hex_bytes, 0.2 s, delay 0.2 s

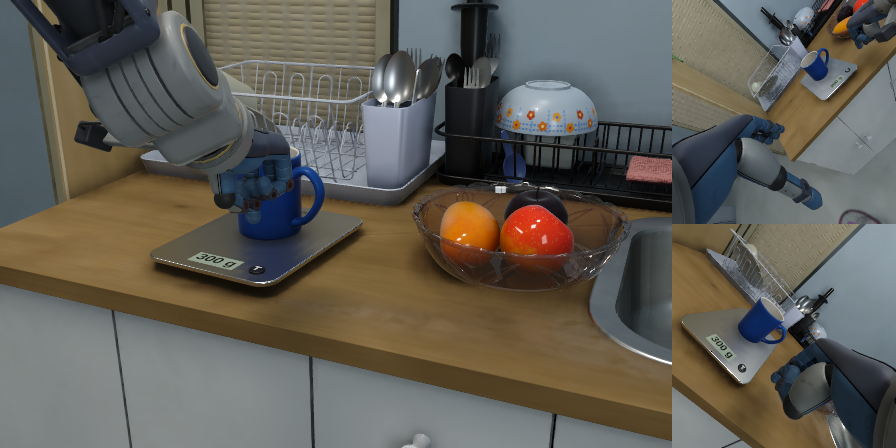R -80 236 651, 5 96 27, 43 -27 86, 0, tips 17 37 68, 14 40 105, 5 36 62, -8 34 56. L -409 96 611, 0 100 0, -42 0 -91, 81, tips 13 10 103, 18 -89 104, 3 -89 105, -11 -90 102. Camera 340, 0 35 94, 100 1 0

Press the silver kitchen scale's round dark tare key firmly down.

85685B90B7C2813809FFF800800800800800800800800800800800800800800800800800800000800800800800800800800800800800800800
